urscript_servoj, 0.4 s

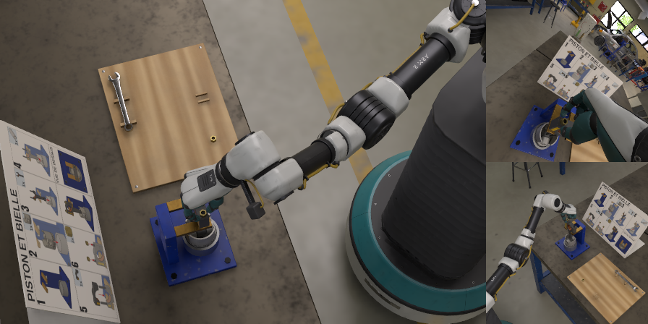R joints 81 3 42 -18 -86 29, 729 -324 231, 0 0 -100, 81 -59 0, 7, tips 8 30 125, 23 60 126, 7 45 70, -10 40 63, -22 40 57. Torso joints 271. Base. Camera 1172 132 1751, -34 -28 -90, -67 74 3
servoj([1.4195, 0.0576, 0.7349, -0.3198, -1.4979, 0.5051])
rq_move(236)
set_thumb([0.008, 0.030, 0.125])
set_index([0.023, 0.060, 0.126])
set_middle([0.007, 0.045, 0.070])
set_ring([-0.010, 0.040, 0.063])
set_little([-0.022, 0.040, 0.057])
set_torso([0.271])
set_base([0.000, 0.000, 0.0000])

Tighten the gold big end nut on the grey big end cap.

rq_move(255)
set_thumb([0.011, 0.045, 0.123])
set_index([0.022, 0.046, 0.122])
set_middle([0.007, 0.045, 0.069])
set_ring([-0.010, 0.040, 0.062])
set_little([-0.021, 0.040, 0.057])
set_base([0.000, 0.000, -0.0003])
